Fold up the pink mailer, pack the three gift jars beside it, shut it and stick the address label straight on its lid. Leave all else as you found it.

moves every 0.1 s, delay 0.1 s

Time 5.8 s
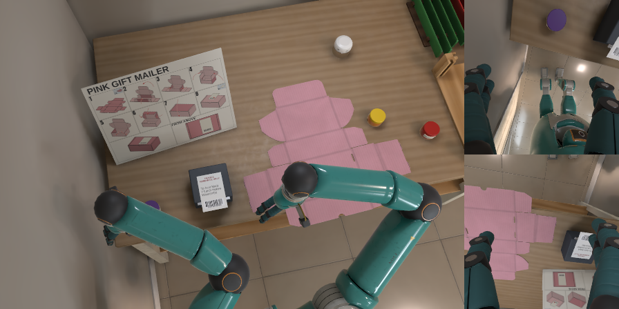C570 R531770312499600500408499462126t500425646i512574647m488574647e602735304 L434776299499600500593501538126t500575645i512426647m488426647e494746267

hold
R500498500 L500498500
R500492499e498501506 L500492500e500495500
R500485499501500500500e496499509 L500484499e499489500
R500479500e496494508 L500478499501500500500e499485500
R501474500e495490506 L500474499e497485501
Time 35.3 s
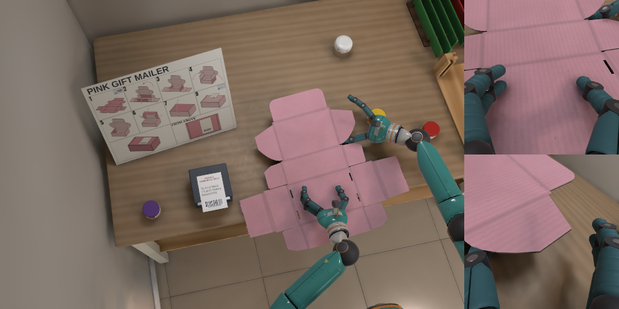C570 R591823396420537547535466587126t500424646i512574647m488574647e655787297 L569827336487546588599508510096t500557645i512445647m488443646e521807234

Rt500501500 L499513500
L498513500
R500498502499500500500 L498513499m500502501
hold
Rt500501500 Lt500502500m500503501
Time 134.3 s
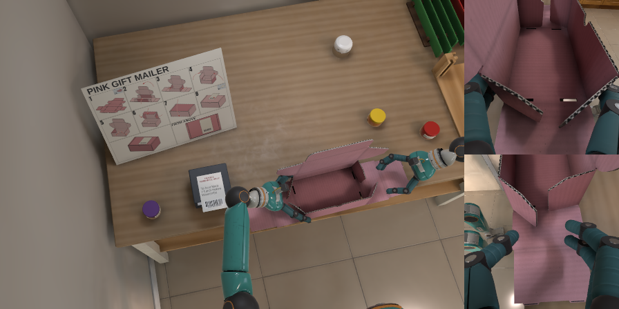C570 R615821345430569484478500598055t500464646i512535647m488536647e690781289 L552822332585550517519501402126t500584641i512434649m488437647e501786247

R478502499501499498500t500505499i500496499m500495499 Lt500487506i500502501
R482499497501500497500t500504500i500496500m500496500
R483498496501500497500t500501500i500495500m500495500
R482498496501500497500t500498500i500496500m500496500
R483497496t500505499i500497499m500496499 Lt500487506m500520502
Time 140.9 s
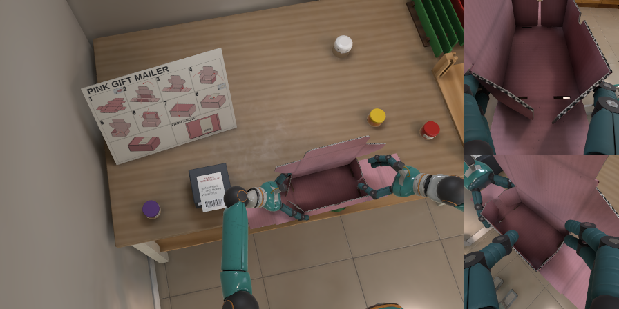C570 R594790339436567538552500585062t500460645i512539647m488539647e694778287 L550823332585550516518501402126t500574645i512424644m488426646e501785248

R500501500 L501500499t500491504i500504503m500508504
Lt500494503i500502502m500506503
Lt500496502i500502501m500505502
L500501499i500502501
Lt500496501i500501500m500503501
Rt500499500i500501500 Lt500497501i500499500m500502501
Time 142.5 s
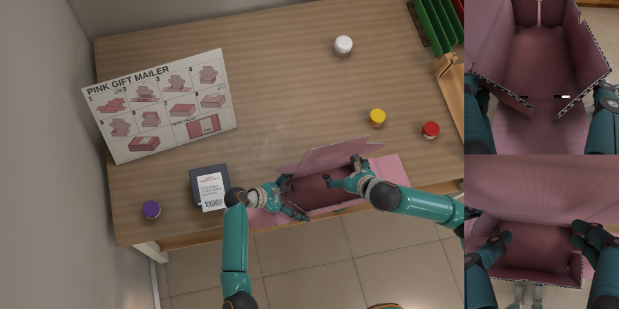C570 R575799344483583553593496536079t500451645i512547647m488548647e655781301 L551823331585550516519500402126t500577645i512421643m488424646e501786247

R490536503497511497500e480510494
R495541501e495515490
R499540500e504517490
R500534500e505514491
R501531499e504512492
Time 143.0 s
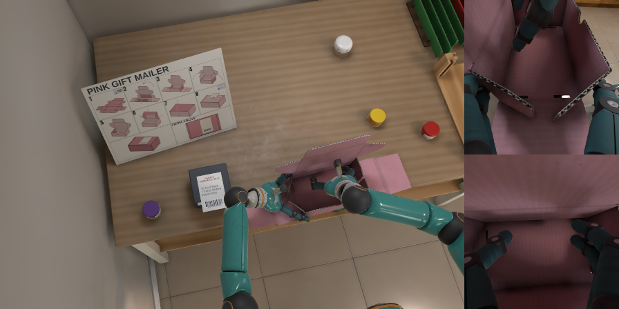C570 R572819345493585552597494524079t500451645i512547647m488548647e646786298 L551823331585550516519500402126t500577645i512420643m488424646e501786247

R500525500e503509493
R500517500
R500507500
hold
hold
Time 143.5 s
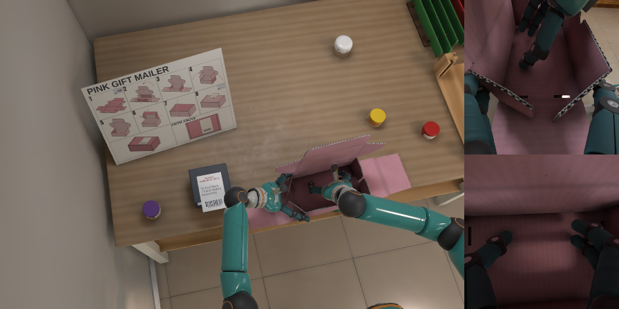C570 R572828345492585552597494524079t500451645i512547647m488548647e647790295 L551823331585550516519500402126t500577645i512420643m488424646e501786247

hold
hold
hold
R500499500
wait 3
R500501500
R500504500
R500507500
R500508500
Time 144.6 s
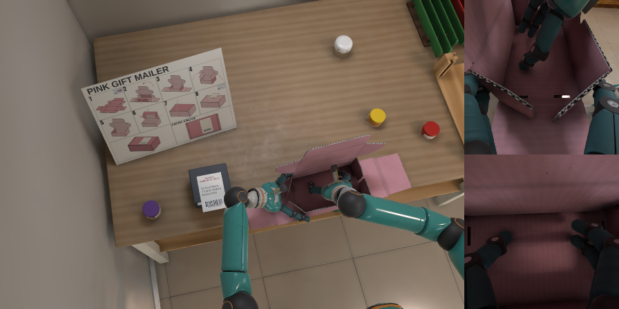C570 R572828345492585552597494524080t500451645i512547647m488548647e647791295 L551823331585550516519500402126t500577645i512420643m488424646e501786247

R501509500
R501512500m500499500
hold
R502512500
Rm500497501
R502512500t500498501
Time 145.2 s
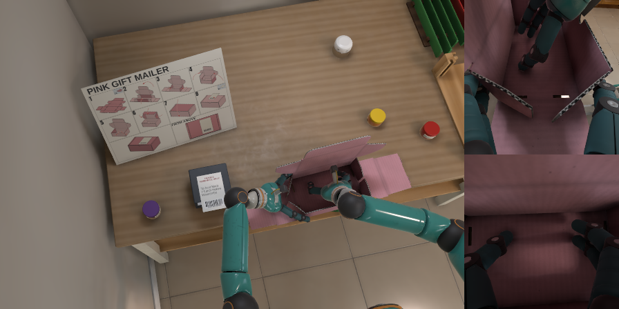C570 R571829345492584553597494524079t500452645i512547647m488550646e647791295 L551823331585550516519500402126t500577645i512420643m488423646e501786247

hold
R502513500m500496501 L501500502500499500500
R502514500t500497501 L504500503500497500500
Rm500495502 L506501504500496500500
L507501505500496500500
Rm500494502 L507501505500497500500
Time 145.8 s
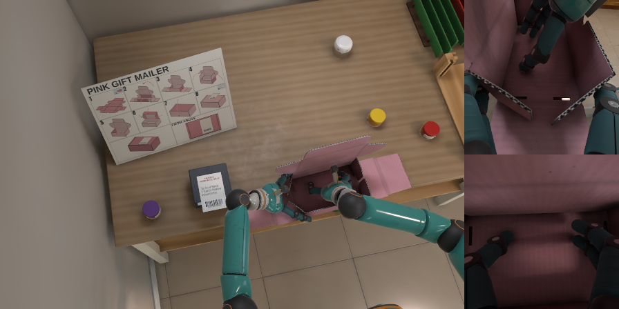C570 R571829345491584553597494525079t500452646i512547647m488550646e647791295 L552823332584550520523500403126t500578644i512420643m488423646e501788245

Rt500496500
hold
Rt500495500m500493501
hold
Rt500495500m500493501
Rm500493501
Rm500493501 Lt500492504i500505503m500508503
Rt500495500 Lt500486506i500512505m500515505
R501515500m500493501 Lt500477507i500518506m500520505
Rm500492501 Lt500476507i500518506m500520505
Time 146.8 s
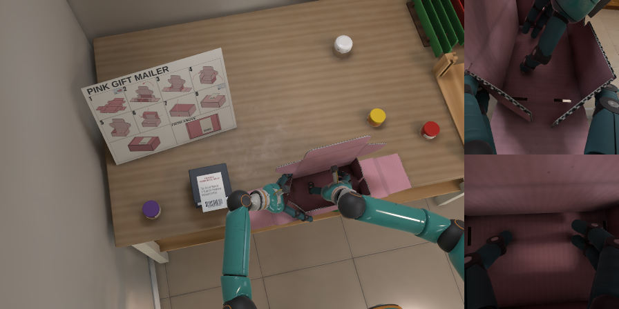C570 R571829345492584553597494524080t500451645i512547647m488549646e647791295 L552823332584550521524500403126t500579644i512421643m488425646e501788245

hold
Lm500518505
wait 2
R501512500i500499500
R502500498t500503501i500495500 L503500503
R502484496500500499500t500504500m500494500 L501500502
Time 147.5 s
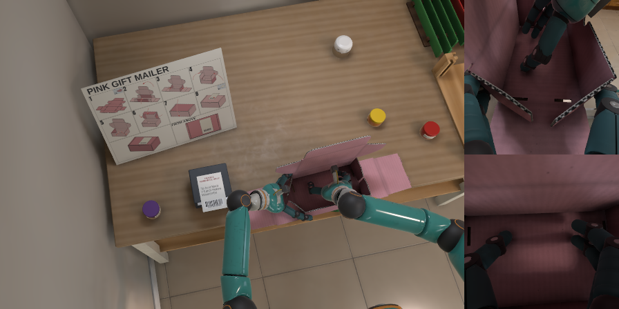C570 R572829345492584553597494524080t500450645i512547647m488548647e647791295 L552823332584550521524501403126t500576644i512424644m488427647e501788245

R501463494505500500500i500495500m500495500e501489507
R501450491509500501500t500503500i500495500m500496500e502485509 Lm500519505
R500449490512500501500t500503500m500497500e500486508
R497450492515501503500e496488508 L500502499499500500500
R491451496517503508500t500504500e493490507 L499502499499504500500
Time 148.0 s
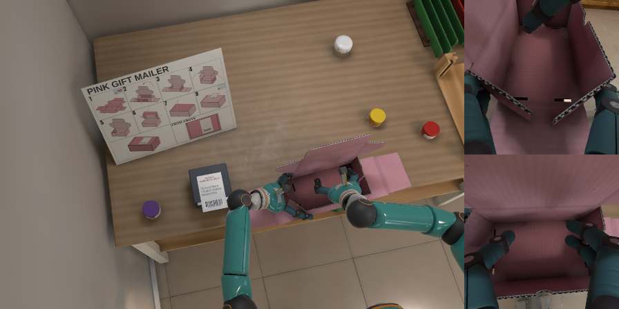C570 R572806341491575565597491523067t500456646i512540647m488540647e648786298 L552823332584550521524501403126t500576644i512424644m488427647e501788245

R487456501517504511500t500504500i500497500m500497500e489498501 L499502498500507500500
R487471513512503508500t500511499i500491499m500491499e486507494 Lt500481506m500520505
R488488525506502504500t500503500i500498500m500498500e486510491 L500504499
R490499531t500499500i500502500m500502500e490504496 L500506499
R492502533e494496502 L500505499
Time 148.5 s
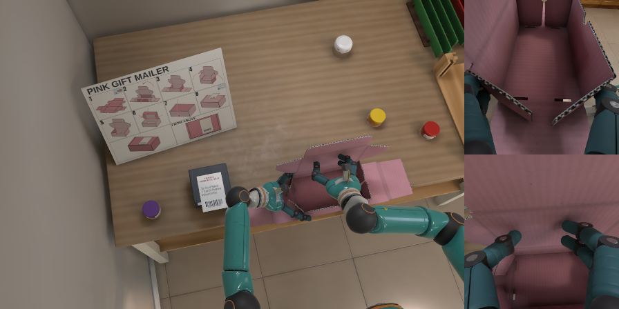C570 R566789348486558580599499517054t500463645i512535646m488535647e642786298 L552823332585550516518501402126t500576644i512424644m488427647e502786248

R493504533i500505500e495492505 L500505499
R495503528t500499500 L500505499499501501500
R510501503
R526498476i500501500 Lt500482506m500521506
R535498462i500499500e530514493
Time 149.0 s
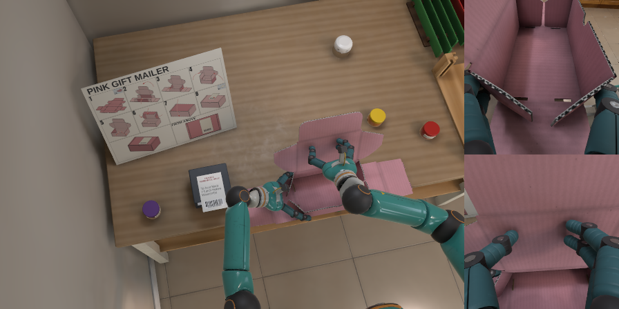C570 R567789357486558580598499517062t500459645i512540646m488539647e641784299 L552823332585550516518501402126t500576644i512424644m488427646e502786248

R536498461e532512493
R539502466499497499500e538511491 L500505499
R544507473497494498500e549510487
R549514483496490498500e562506482
R551518491496487497500e572500477
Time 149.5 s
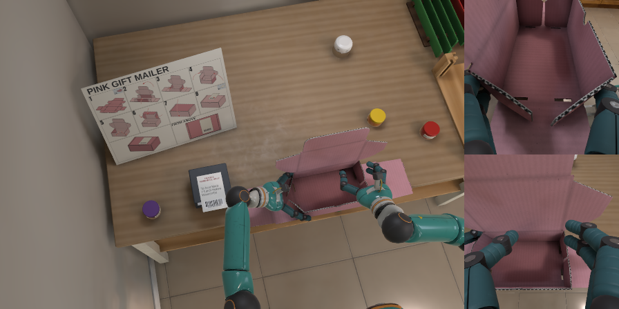C570 R588789339481560578597499524062t500460645i512539646m488539647e661790294 L552823332585550516518501402126t500576644i512424644m488427647e502786248

R550521495496485497500e575493471
R549520495495485497500e575483466
R549520495495485497500e571474462
R549520495496485497500
R548522494497488498500 Lt500483506i500515505m500522506
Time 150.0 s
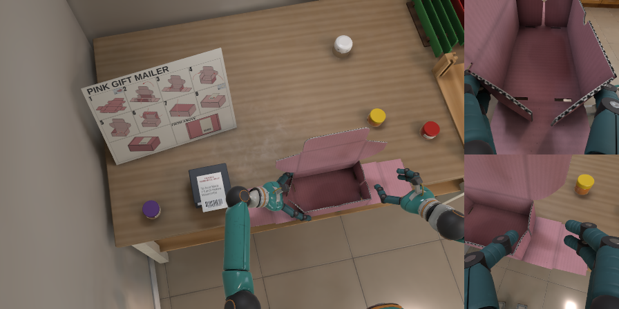C570 R615800335465567565587497550062t500460645i512539646m488539647e700784277 L552823332585550516518501402126t500576644i512424644m488427647e502786248

R544524492499492499500
R538531487503502501500
R531537482507511502500
R526540479509517503500
R523538479510519503500
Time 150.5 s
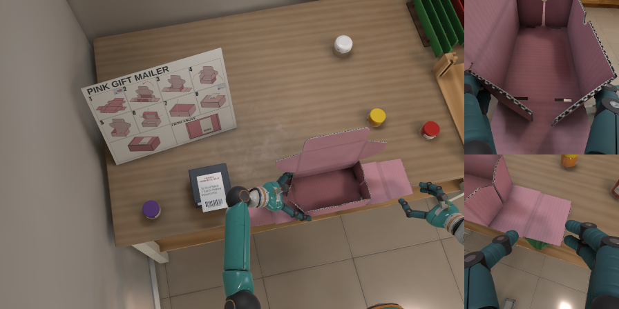C570 R637819327467562571589495545062t500460645i512539646m488539647e717785242 L552823332585550516518501402126t500577644i512425645m488428647e502786248

R514524486507513502500
Re494510485
hold
hold
R487485505499503501500t500504500i500496500m500496500
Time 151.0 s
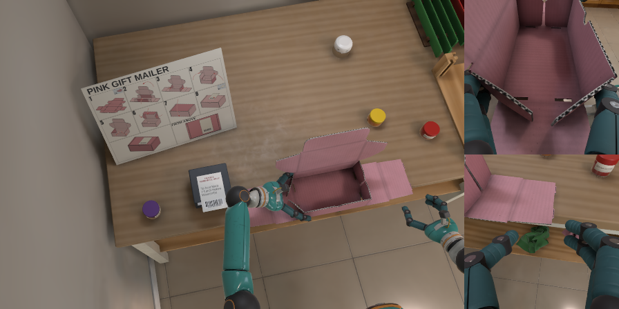C570 R641825323475557578594493535062t500460645i512539646m488539647e714793230 L552823332585550516518501402126t500577644i512425645m488428647e502786248

R475471511499505502500t500512500i500488500m500488500
R470465514499506502500t500512500i500488500m500488500e473519542
R470465514499506502500t500512500i500488500m500488500e469516547
R471465513499506502500t500512500i500488500m500488500e464515548 Lm500523506
R471467513499505502500t500503499i500498499m500497499e460512548
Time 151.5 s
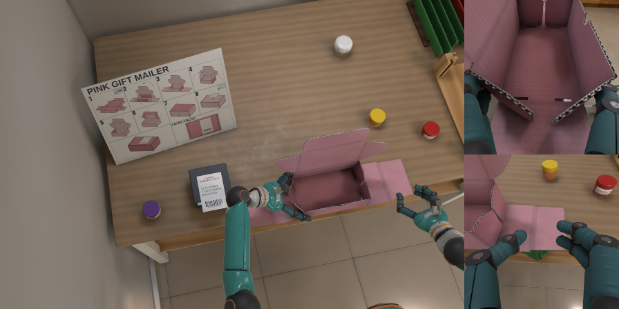C570 R628809330480557580597497526036t500473646i512526647m488526647e703801247 L552823332585550516518501402126t500577644i512425645m488428647e502785248

R470467515499505502500t500509497i500493498m500493498e457507549
R470471517499505501500t500502500i500499500m500499500
R470481521499503501500t500508498i500494499m500494499
R471492524t500512497i500491498m500490498
R474497526t500499501i500501501m500500501e474495523
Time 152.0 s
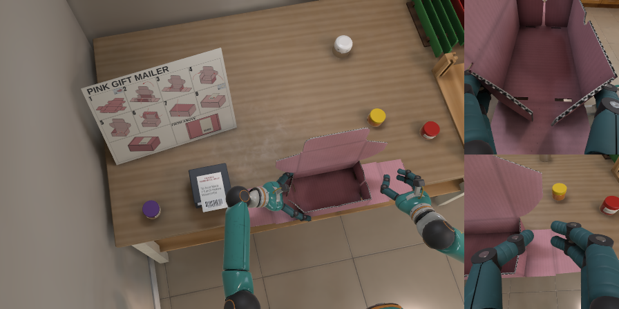C570 R612795339485558580598500518019t500482644i512519646m488519646e680804271 L552823332585550516518501402126t500577644i512425645m488428647e502786248

R477499526t500503499i500497499m500496499e479493520
R484500527t500494503i500502502m500504502e485494515
R490501527m500502501e490494511
R494501528t500496502e492493510
R494500528e492493511
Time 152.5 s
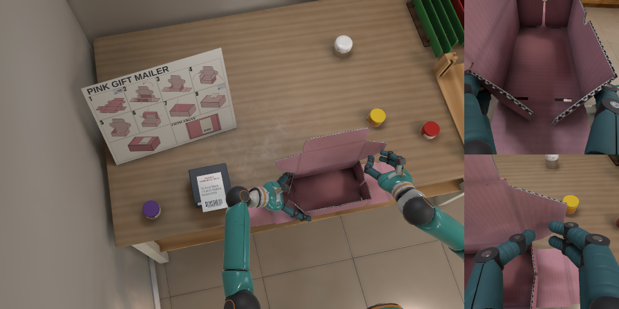C570 R603794354485558580598500518018t500482645i512518646m488517647e670801281 L552823332585550516518501402126t500577644i512426645m488428647e502786248

R494501527e492493511
R494501527i500501500e492493511
R493500528e491491511 Li500514505m500524506
R495501524
R505501500
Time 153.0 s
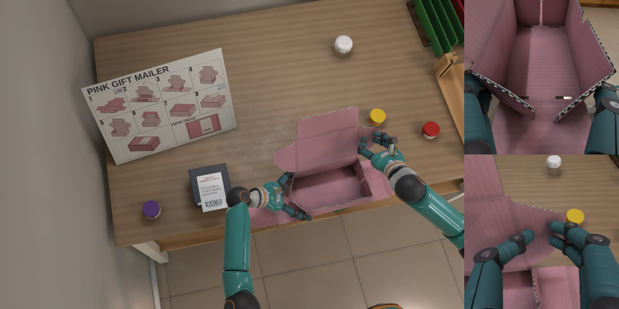C570 R600795368485558580598500519019t500482645i512518647m488518647e665797287 L552823332585550517519501402126t500577644i512427645m488429647e502786248

R515501475
R521502462500501500500t500499500e523511481
R522501461e524510480
R521501460e524509478
R522502461499498499500e526507477
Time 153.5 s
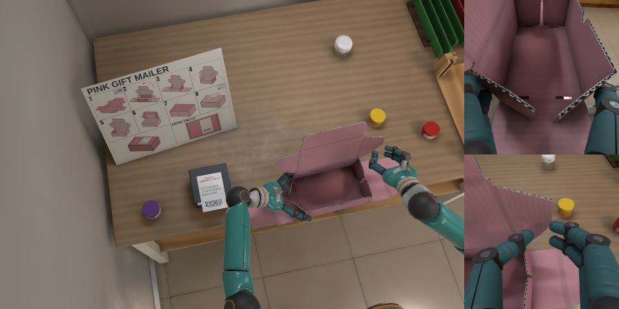C570 R608795354485557580598501518020t500481645i512518646m488518647e673800281 L552823332585550517519501402126t500577644i512427645m488429648e502786248

R525507467498492498500e537501474
R527513475496485497500e548493472
R527515483495481496500
R525517487494479496500
R526521487495481496500
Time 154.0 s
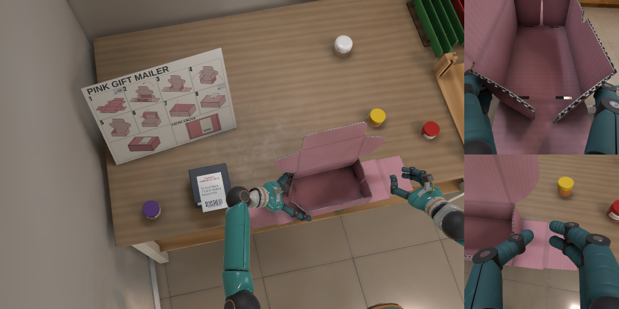C570 R621800339470563572591498540020t500481645i512518646m488518647e694799266 L552823332585550516518501402126t500577644i512427645m488429648e502786248

R529526485497484497500
R528532482501495500500
R526537480506508502500
R523539479509515503500
R521536481509517503500
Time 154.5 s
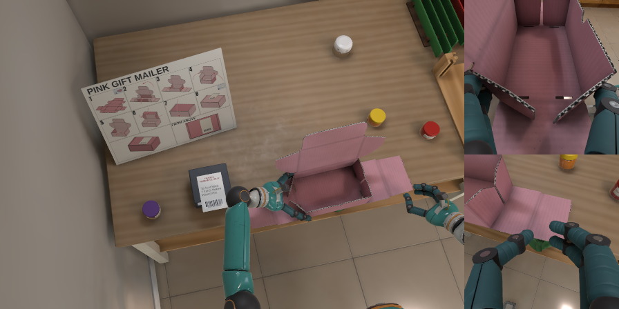C570 R636817329465562570588495548020t500481645i512518646m488518647e709796242 L552823332585550516518501402126t500577644i512427645m488429648e502786248

R513522488506512502500
R504508495
hold
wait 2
Rt500496500i500504500m500505500 L500507499
R500503501500501500500t500487500i500513500m500513500 L500508499
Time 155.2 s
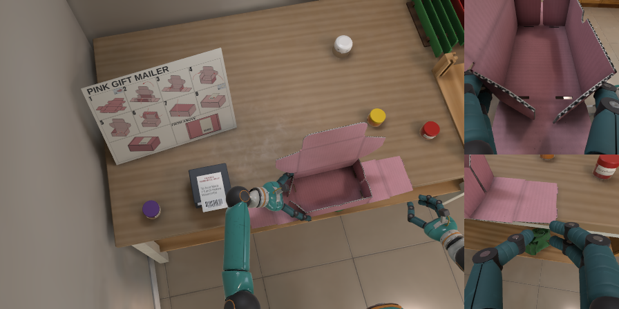C570 R640824325474556579593495535020t500481645i512518646m488518647e702804222 L552823332585550516518501402126t500577644i512427645m488429648e502786248

R502514504504506499500t500480500i500520500m500520500e484511488 Li500511504
R503526508508510498500m500517500
R502525513508510497500
R499517517506508498500
R496509521503506499500
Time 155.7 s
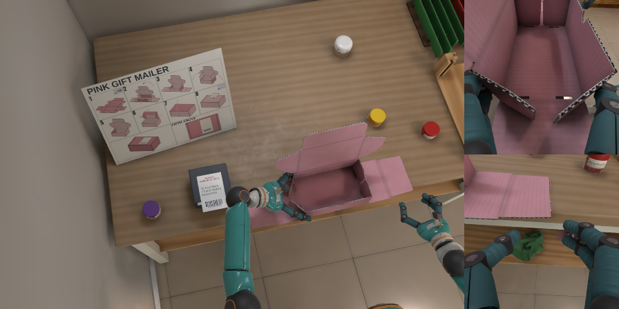C570 R642832328484549586597489524059t500461645i512537647m488537647e691811216 L552823332585550516518501402126t500577644i512427645m488429648e503786248

R495501522
R499487518499496503500
R502474511497489505500e544478529
R500467509496484507500
R495466511494483507500
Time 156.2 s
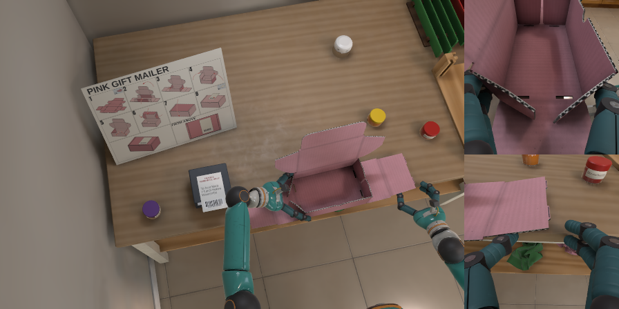C570 R641829337481548586596492526062t500460645i512539646m488539647e692811225 L552823332585550517518501402126t500578644i512427645m488429648e502786248

R490467511494484504500
R486468510496485501500
R482470508497487499500
R479472505496490498500e510473539
R477474504495493497500
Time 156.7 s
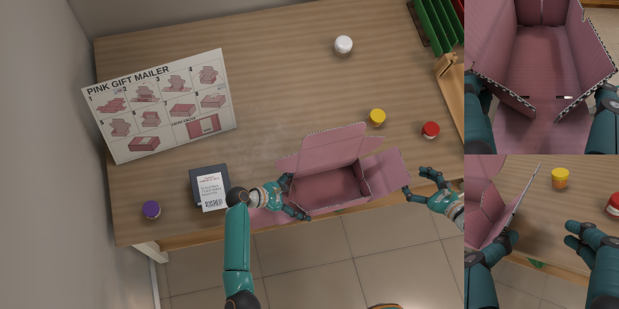C570 R635812342456553572585500552061t500460645i512539646m488539647e711792246 L552823332585550517519501402126t500578644i512427646m488430648e502786248

R475477503494496496500
R471479501493500496500
R469482500492504495500
R468487499491509495500
R468491497491514497500t500500501
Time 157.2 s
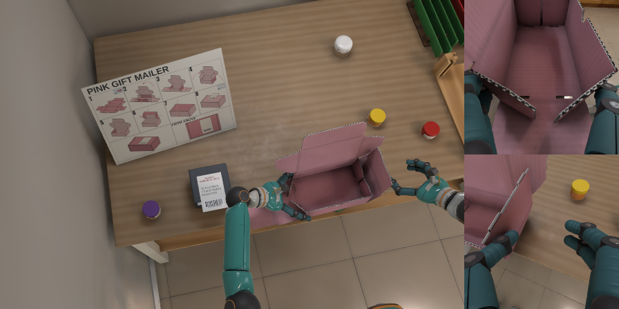C570 R620800343457564564583501555061t500460645i512539646m488539647e705787268 L552823332585550517519501402126t500578644i512427646m488430648e502786248

R473498496490517502500
R479504496489518506500
R481509497488516509500t500498500e469513509
R480511499489513510500e474513504
R479515502491507509500t500496500e479513500
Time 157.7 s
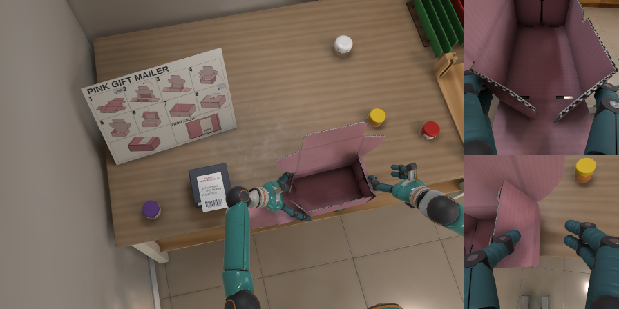C570 R607799341471575560595514528059t500463646i512539646m488539647e684793282 L552823332585550517519501402126t500578644i512427646m488430648e502786248

R478519504493502508500t500495500e484512497
R480521506495500506500t500495500
R483522508496499504500
R487524510499499499500
R490524510501500495500
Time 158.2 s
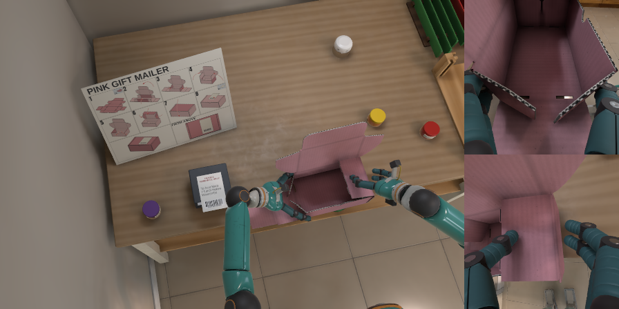C570 R596809343464577552593530520063t500459646i512539646m488539647e675799281 L552823332585550517518501402126t500578644i512427646m488430648e502786248

R495515507501500495500
Rt500501500
Rt500502500
Rt500503500
R500502502
R500502505501500500500t500504500
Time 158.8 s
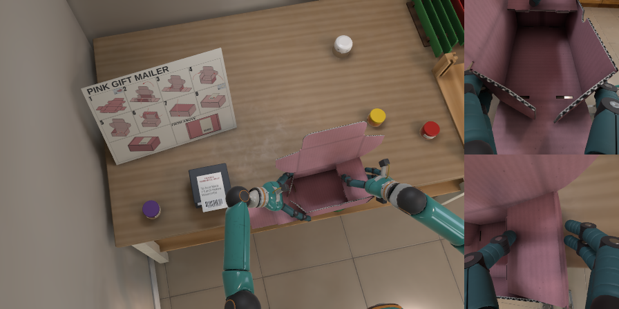C570 R594815345468578553595525521065t500457645i512539646m488539647e672799282 L552823332585550517518501402126t500578644i512427646m488430648e502786248

R499502509503500500500t500504500
R499502512503500500500i500498500m500498500
R500501512503500500500t500507500i500495500m500495500
R501501508t500509499i500493499m500493499
Rt500508499 Li500510503
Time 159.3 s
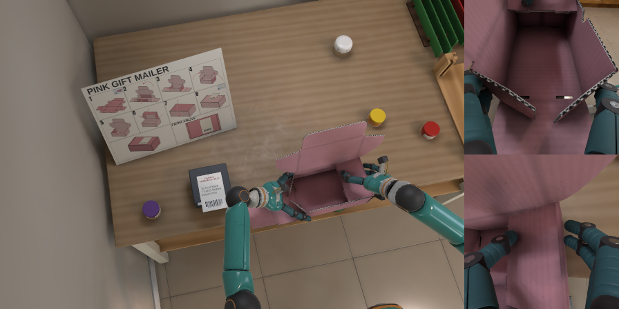C570 R593815349466576556594525523062t500459645i512537647m488538647e672799282 L552823332585550517518501402126t500578644i512427646m488430648e502786248

Ri500497500
Rt500505500m500496500
Rt500503500m500497500
R501502501t500505500i500498500m500496500
R501504501502501499500t500511499i500495499m500492499
R501505501504501498500t500516497i500490498m500487498
